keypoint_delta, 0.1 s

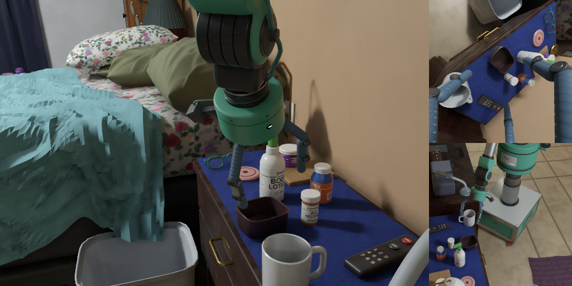R 77 280 579, 17 87 45, -47 -33 82, 128. Camera 454, -1 35 94, 100 4 0

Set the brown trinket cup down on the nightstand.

done
